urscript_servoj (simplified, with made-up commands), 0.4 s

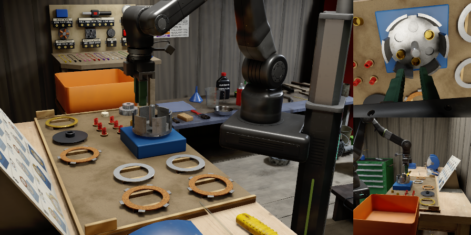R joints -66 32 86 0 62 15, 314 411 1036, 0 0 -100, -77 63 0, 23. Torso joints 500. Base. Camera -251 1359 1357, 41 -86 -32, -90 -43 2
servoj([-1.1490, 0.5524, 1.5060, 0.0040, 1.0799, 0.2629])
rq_move(201)
set_torso([0.500])
set_base([0.000, 0.000, 0.0000])

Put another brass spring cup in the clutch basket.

servoj([-1.0044, 0.5299, 1.5754, 0.0043, 1.0363, 0.1179])
rq_move(182)
set_base([0.000, 0.000, -0.0001])
